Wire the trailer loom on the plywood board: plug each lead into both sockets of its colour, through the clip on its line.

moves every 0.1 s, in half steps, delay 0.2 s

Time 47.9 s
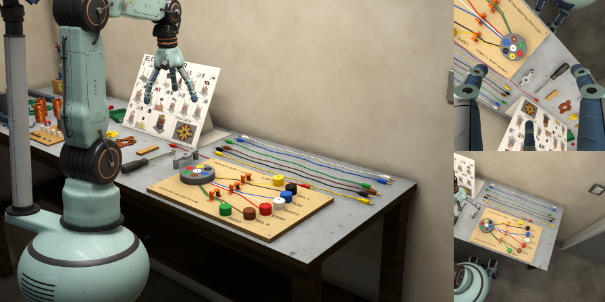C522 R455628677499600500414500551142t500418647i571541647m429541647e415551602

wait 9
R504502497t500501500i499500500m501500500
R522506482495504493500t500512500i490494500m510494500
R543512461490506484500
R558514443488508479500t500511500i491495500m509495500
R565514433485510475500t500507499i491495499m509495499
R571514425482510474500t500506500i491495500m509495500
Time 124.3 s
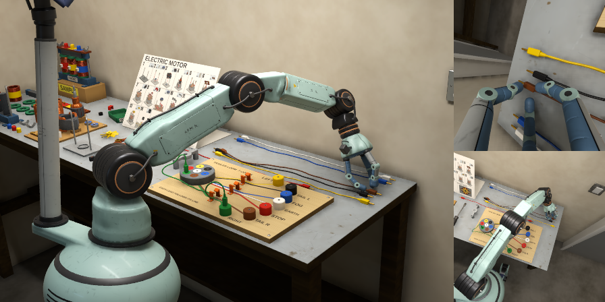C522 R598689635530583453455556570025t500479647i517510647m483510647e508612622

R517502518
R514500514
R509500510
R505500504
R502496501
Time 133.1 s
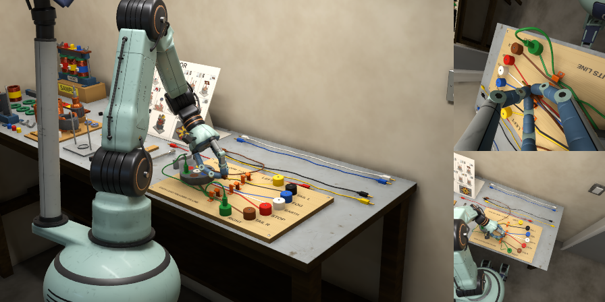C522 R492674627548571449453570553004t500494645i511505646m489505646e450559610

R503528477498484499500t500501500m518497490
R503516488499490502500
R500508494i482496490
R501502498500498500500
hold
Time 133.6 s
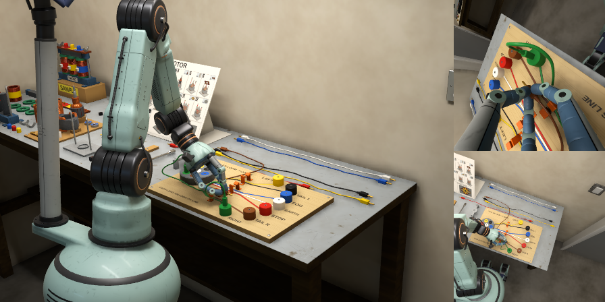C522 R492681619557569455446572542005t500494645i511505646m489505646e449559611

hold
R500512500493500491500
R502524501487502484500
R498526504492500488500
R498522499497500497500t500507496i486493492m514493492
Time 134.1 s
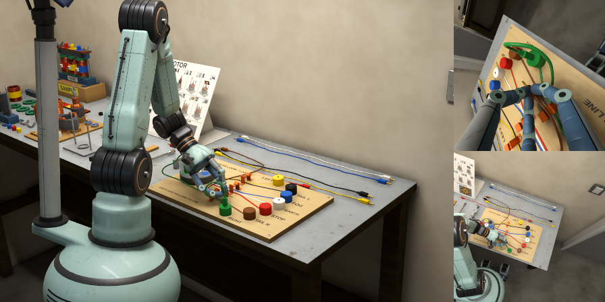C522 R492683619560565453449576540005t500494645i511505646m489505646e450561614

R500512496
hold
hold
hold
R504502495
R512502492500498500500
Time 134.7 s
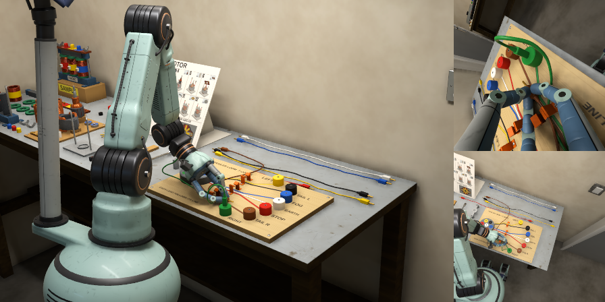C522 R492686619562561451452579538004t500495645i511504646m488504646e451565622

R521500491502490501500
R529498492504482502500
R527498498503482503500
R523494503501488503500
R523482503504498506500
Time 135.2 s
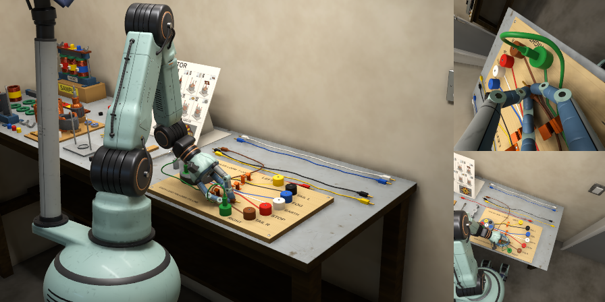C522 R498687618566563459447578534004t500495644i511504646m488504646e453564619

R524470495506512511500
R525456476510530517500
R528448453513542522500
R534450427514540523500
R542452407515534521500
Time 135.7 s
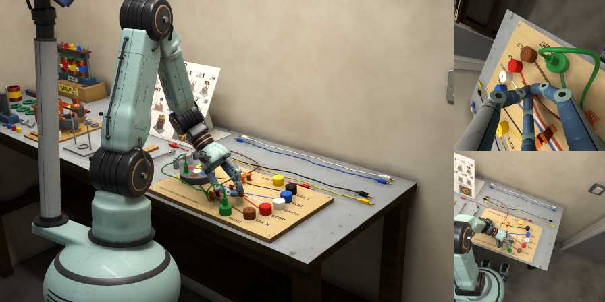C522 R504679614552572455444569546004t500495644i511504646m488504646e452558608

R547452396514528519500
R546454391514524514500
R548456388514522508500
R544458393516518504500
R532464411514510508500
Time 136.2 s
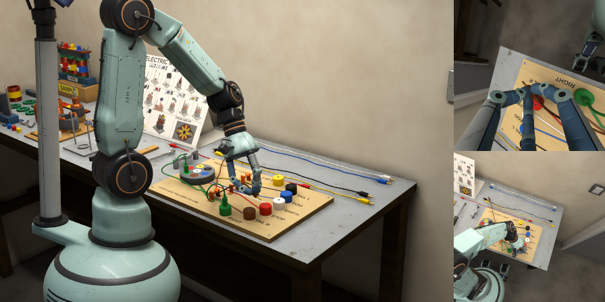C522 R516666585523587457451549573004t500495644i511504646m488504646e443552587

R516470435514500514500
R487484478520486525500
R463496517530474534500
R449504540539466537500
R449510551549466539500
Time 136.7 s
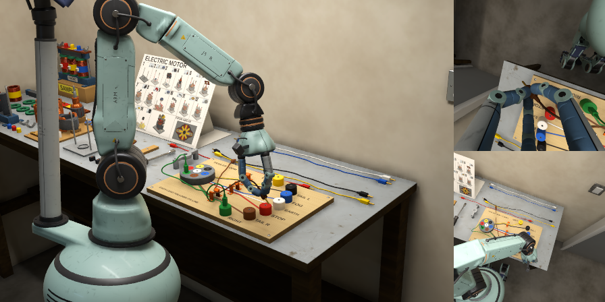C522 R517660573510596473444527578004t500495644i511504646m488504646e439551587

R467520556560474548500
R492530557566482555500
R518540552565492559500
R527548545558498558500
R520550530542500541500
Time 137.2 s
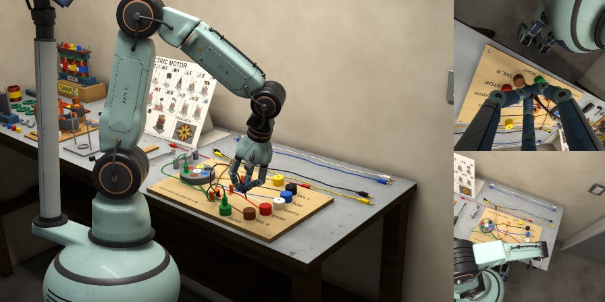C522 R509664588469592523429462560004t500495644i511504646m488504646e454553586

R509544515521500522500
R500532506510500508500
R497522501
R500510500
hold
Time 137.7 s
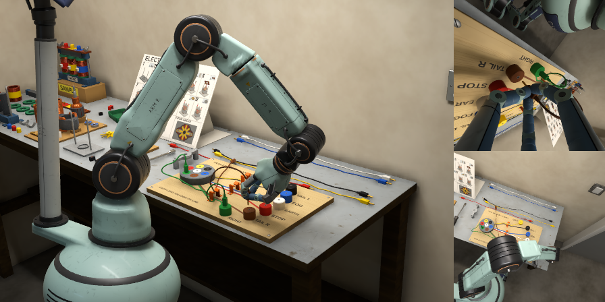C522 R512674595447572545443431545004t500495644i511504646m488504646e486566581

hold
hold
hold
hold
hold
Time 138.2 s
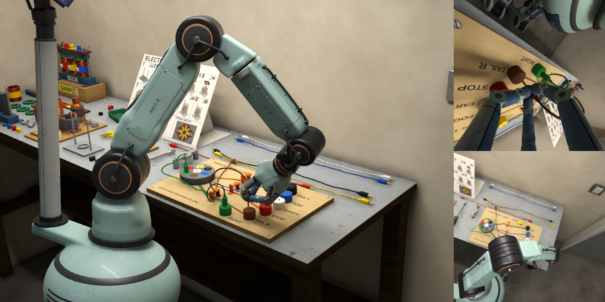C522 R512675595448572545443431545004t500495644i511504646m488504646e486567581

hold
R500502500498500499500
R501502498494500498500
R502504496494500498500
R501508498496500498500
R501510498
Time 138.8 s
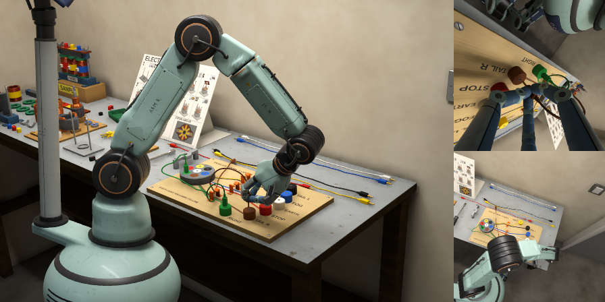C522 R512675594448574543443433546004t500495644i511504646m488504646e486566581

R500510500
R500512500
R500512500
R500512500
R500512500
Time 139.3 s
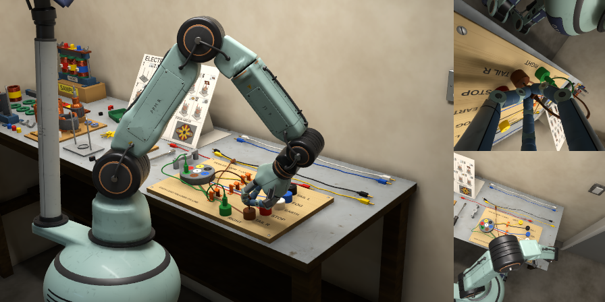C522 R512678594448574543442433547004t500495644i511504646m489505646e487567581

R500512500
hold
hold
hold
R498502499498500499500t500502499i492496497m508496497
R498496499497500497500t500501500i499500500m501500500
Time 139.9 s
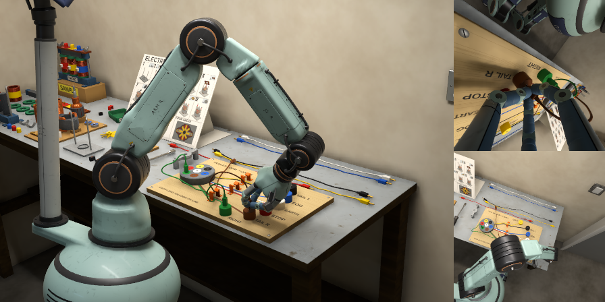C522 R512680594449574543442433547004t500496644i511505646m489505646e488568581

R497490503492500488500t500498500i502501500m498501500
R496484505482500480500t500496500i503502500m497502500
R493478506475500472500t500489500i506504499m495504499
R493478508471500465500t500488502i505505500m495505500
R490480509469500464500i502503500m498503500
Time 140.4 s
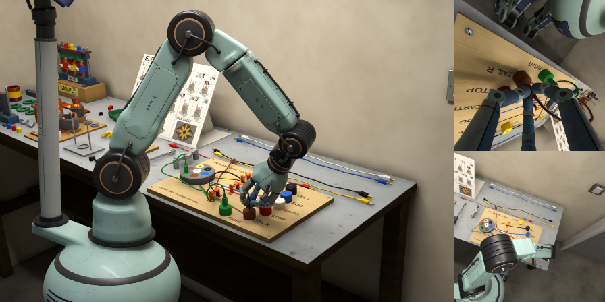C522 R512677594458584535435445553009t500493644i514506646m486506647e481564583

R492484510469500464500
R493490508474500468500m501500500
R493492506478500474500
R497496503486500486500
Rt500499500
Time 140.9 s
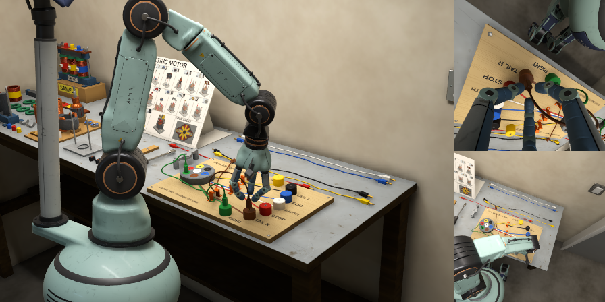C522 R510674596487599510424484563022t500482646i517509646m483510646e456554588

hold
hold
R500502500t500504500i496498500m504498500
R499504502501498498500
Rt500504500i496498500m504498500
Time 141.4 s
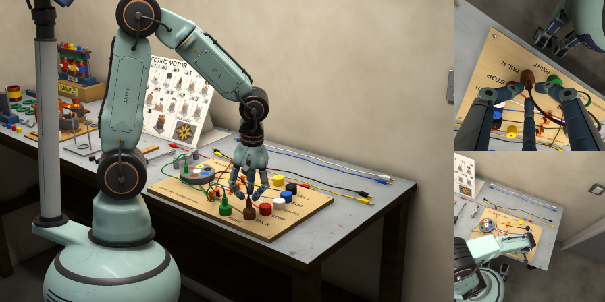C522 R510674596491599506423489563022t500481646i516509646m483509646e451553588

R500502500t500504500i496498500m504498500
Rt500504500i496498500m504498500
R500504500t500504500i496498500m504498500
R500506500t500504500i496497500m505497500
R500508500t500504500i496497500m505497500
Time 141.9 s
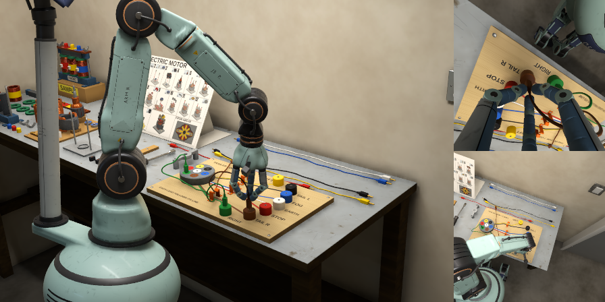C522 R510674596492599507423490563009t500488646i511506647m489506647e451553588

R500510500t500499500i500499500m505497500
R500516500t500501500i499499499m502499499
R500518500t500505497i494496496m507496495
R500516500t500510495i488494493m511494493
R500514500t500506497i491495496m507496496
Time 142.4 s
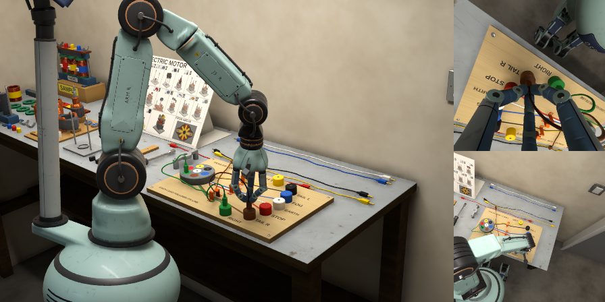C522 R510676596492599507423490563005t500489647i509505647m492504647e453553588

Rt500506497m508496495
Rt500507497i490495496m509495495
Ri489494494m510494494
R500512500t500508496m511494494
R500504500t500503497i494496496m506497496
R500494500t500496499i502501499m497502499
R500484500t500490501i508505501m491505501
R500472500t500490501i509506501m490506501
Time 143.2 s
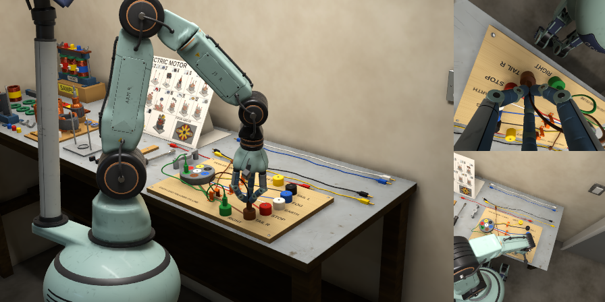C522 R510676596492599507423490563003t500490646i509505646m492504646e453553588

R500458496
R501446492500502500500i504502500
R500430494502506501500i501500500
R499420497502512501500
R502430516504530500500
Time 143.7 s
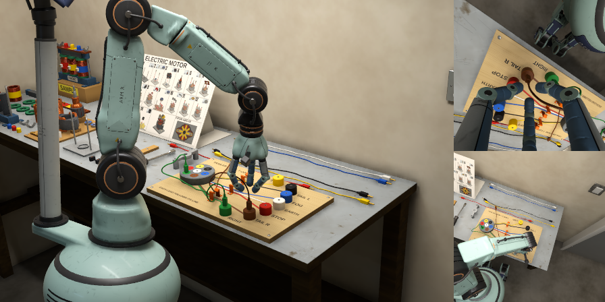C522 R510665595492599507424490564025t500480646i517510646m483510647e446552587

R506448537507552499500
R509472558513574501500
R509490573518590503500
R510500582520600508500
R510502582523602513500
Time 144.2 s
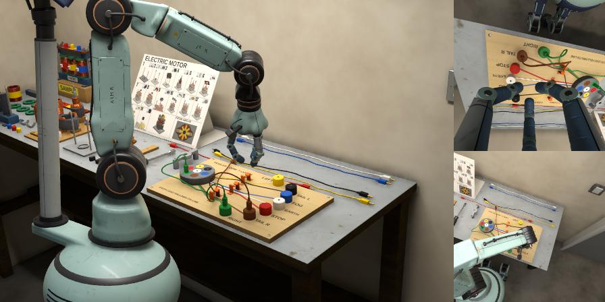C522 R512651605498599516460484590025t500480646i517510646m482510647e435551586

R510502582525600519500
R509504584525600523500
R501508582525598529500
R489510580527596535500
R474514576525594538500
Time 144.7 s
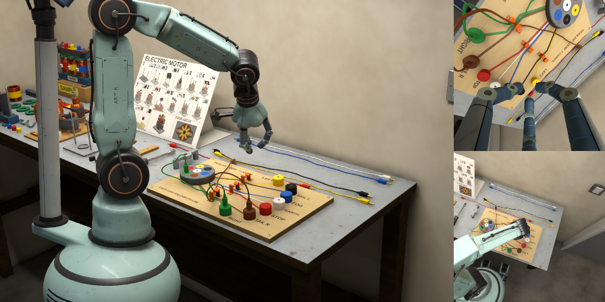C522 R514651630506594535562469572025t500480646i517510646m482510647e438551585

R462518573523592544500
R455520573521592550500
R454524572519592553500
R459526574519592555500
R464528574515592558500
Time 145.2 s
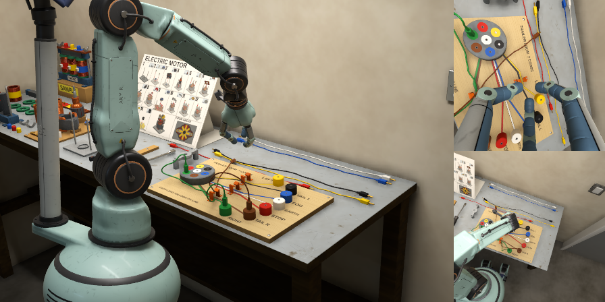C522 R505655649504588546600495500025t500480646i517510646m482510647e439551585

R474532576512592561500
R484538578511594563500
R491542576509596562500
R493544575507596561500
R495544571505590558500
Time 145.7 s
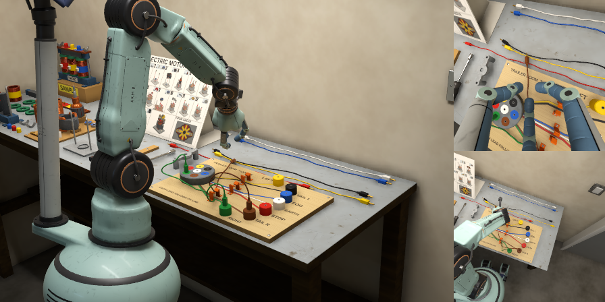C522 R498664670500584554552546428025t500480646i517510646m482510647e447553591

R496546568504584554500
R500548554503564540500
R501552541503546529500
R503548525503524514500
R505544515
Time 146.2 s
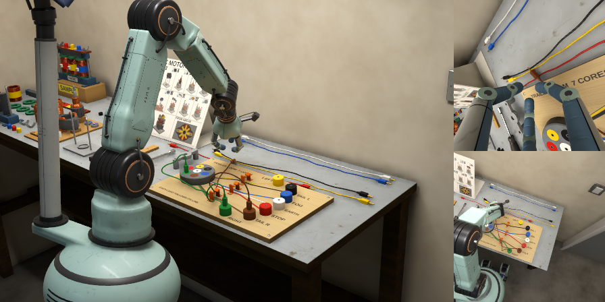C522 R497676687501583555468553421025t500480646i517510646m482510647e458559606

R503532508
R500520504
R499510502
hold
hold
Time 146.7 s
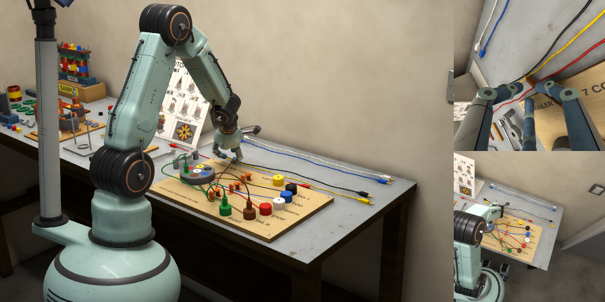C522 R497685691502583556461552424025t500480646i517510646m482510647e463564613

hold
R501500503
R502504505500502500500
R504508506
R503508508500502500500
R503508508
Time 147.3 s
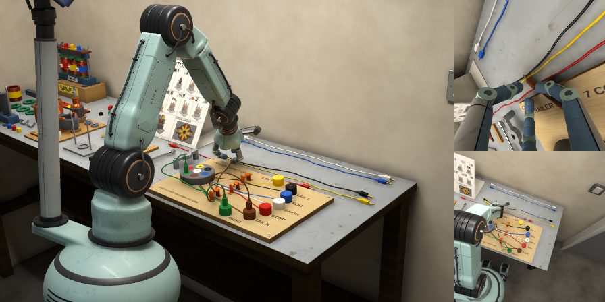C522 R498686691502583556460552425025t500480646i517510646m482510647e464565615

R503506508500502500500
R503506508
R503508508500502500500
R504508506498504499500
R503508503
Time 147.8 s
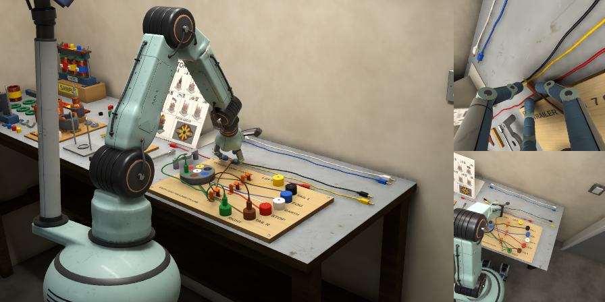C522 R498688693503583556459552425025t500480646i517510646m482510647e465566616

R500508500500500500500
R500508500
R500506500
R500500500
Rm501502500
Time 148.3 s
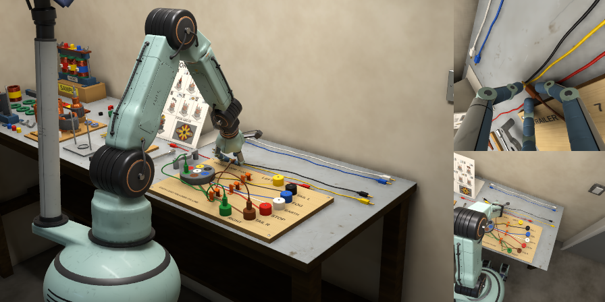C522 R499690694504583556458552425024t500480646i517510646m482509646e466568618

hold
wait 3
Rt500501500i499500500
R500502500t500504500i496498500m504499500
R500504500
R500506500t500504500i496498500m504499500
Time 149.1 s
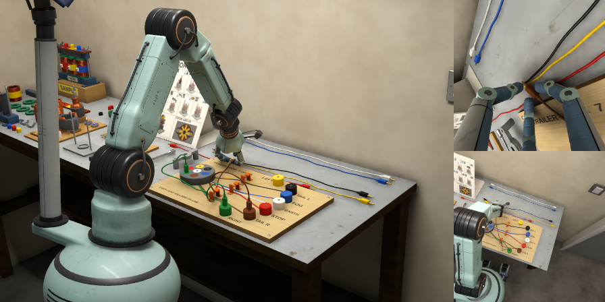C522 R499690694504583556458552425024t500480646i517510646m483509646e466568618

Rt500504500i496498500m504499500
R500506500t500504500i496498500m504499500
Rt500504500i499500500m502501500
Rt500505500i500501500m500502500
R499504502t500503498i495499498m505500498
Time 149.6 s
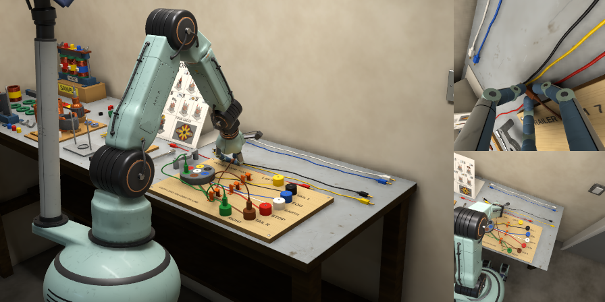C522 R499691694504583556458552425013t500486646i513506647m487506646e466568618

Rt500507496i490495495m510497495
Rt500508496i488494495m512495495
Rt500508496i487494493m512495494
Rt500508496i487494493m513495494
Rt500509496i486493492m514495493
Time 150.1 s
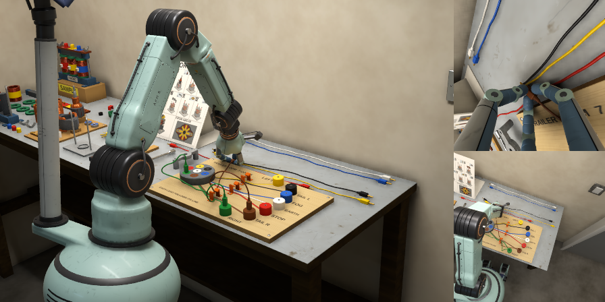C522 R499691694504583556458552425009t500489645i512506646m488504645e466568619

hold
hold
Rt500507496i487494493m512496494
Rt500500498i494498496m506500497
Rt500493500i502502499m498504500
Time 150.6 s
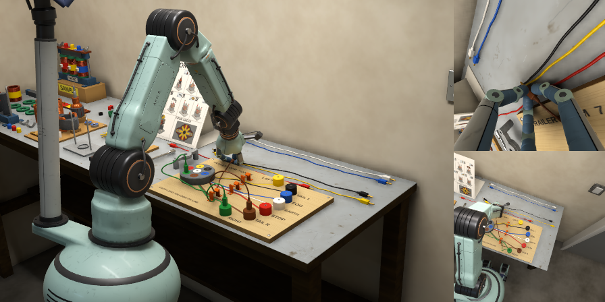C522 R499691694504583556458552426007t500490645i511505646m488504646e466568619

Rt500491502i505504501m495506501
Rt500491502i505505501m495506501
Rt500495502i505505502m495507502
R500500500t500499500i506505501m495507502
R500498500i506506502m495508502
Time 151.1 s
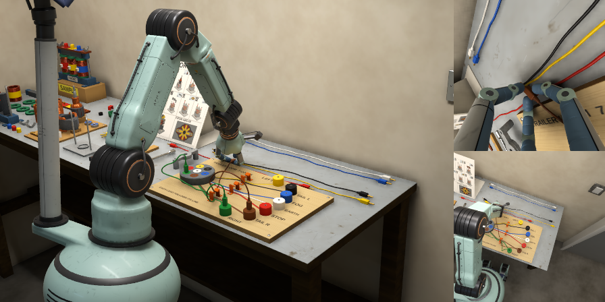C522 R499691694504583556458552425017t500481647i513507645m486505645e466568619

R498498499m496508502
R499496497i505505502
R501490498m497507502
R500478500
R498468495502488496500i499499500
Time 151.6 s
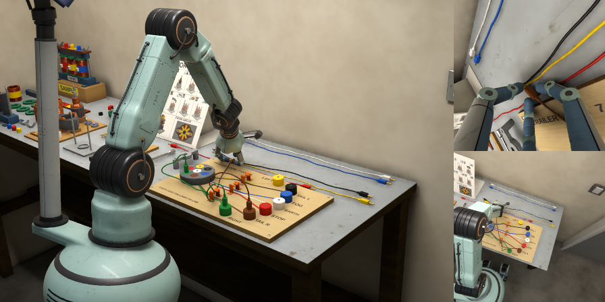C522 R499690694504583556458552425025t500481646i518511647m483510646e466568618

R496466483501466487500i497497499m501498500
R497464471501446481500m502496499
R494458463501432477500m503495499
R492456456501424472500
R489460452497418471500i499499500
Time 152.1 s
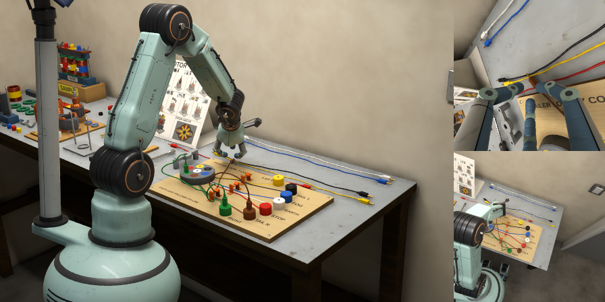C522 R498681689495582556488556418025t500481646i517511647m482512647e463564612

R487466447494412472500
R484474438492404473500
R482482432490400477500
R481486430486396481500
R481488430483394484500
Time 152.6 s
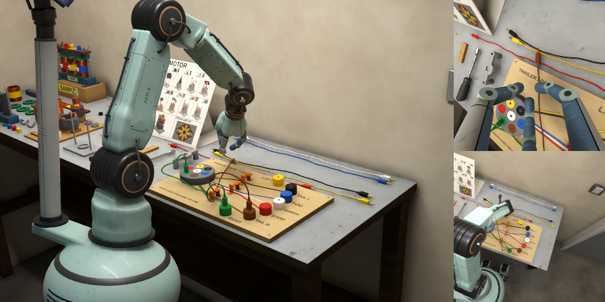C522 R494671674476588541566546440022t500481646i516510646m484510647e460559604

R479488429479392489500
R479488429476388495500
R480490432471388501500
R482494437467394506500
R485498442463400511500
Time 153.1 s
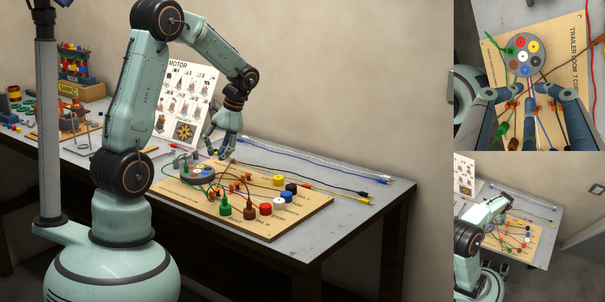C522 R488668653467594494592534521022t500481646i516510646m484510647e459559604

R490502451461412517500
R494510457458424519500
R497514460455432521500
R497516460453436524500
R496516462451440525500
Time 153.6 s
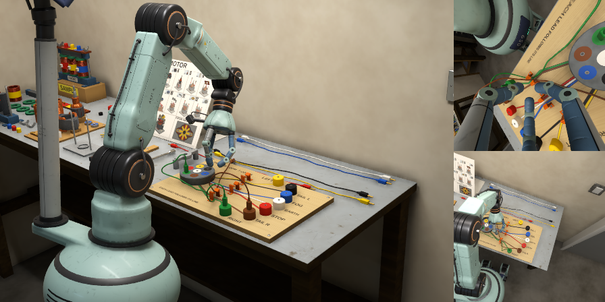C522 R486668635485575436539564566022t500481646i516509646m484510647e461565617

R498516469452448524500
R498514473458458519500
R497510481471472514500
R498504488484484508500
hold
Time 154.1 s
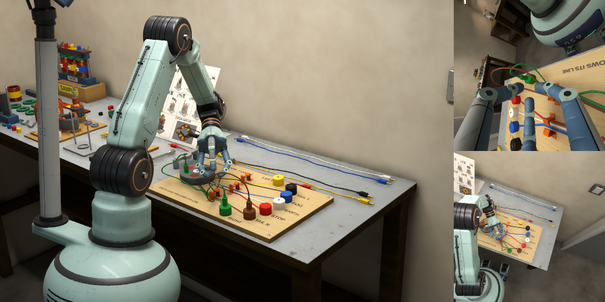C522 R486671626506545411500589545022t500481646i516509646m484510647e462574630

hold
hold
Rt500496499i497498500m503498500
hold
Rt500495499
Rt500493500i497498500m503498500
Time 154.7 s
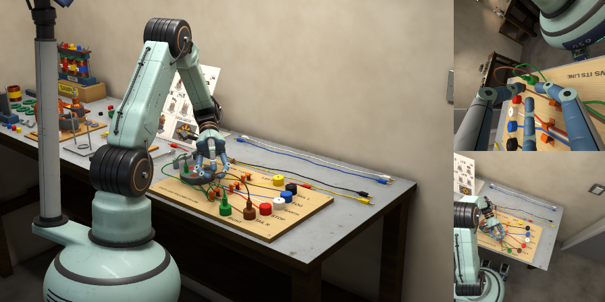C522 R486671625509541409496591541022t500479646i515509647m485509647e461576633

R500500500498500499500t500492501i497498500m503498500
Rt500492501i497498500m503498500
R500502500500500500500t500494501i497498500m503498500
Ri497498500m503498500
R500500500i497498500m503498500
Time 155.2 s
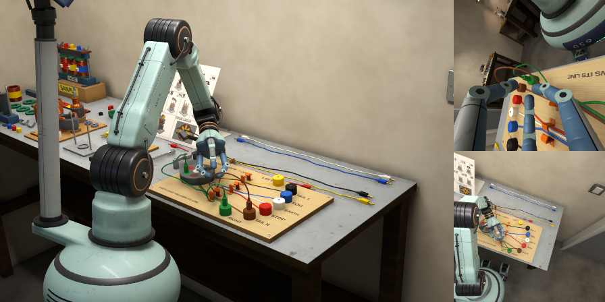C522 R486671625509541409496591540022t500469646i511506647m489506647e462576633

Ri497498500m503498500
Ri498499500
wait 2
R497508492502502501500
R496514483502504501500
R496518479502504501500
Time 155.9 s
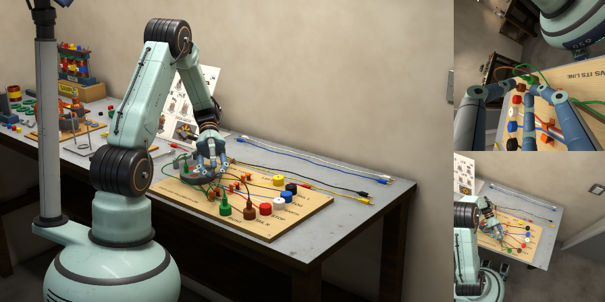C522 R486671625509541409496591541018t500466647i508504647m493504647e462576633

R496522477504504500500
R496522477508504501500
R498520478511500500500
R503518482514494502500
R506516485518488503500
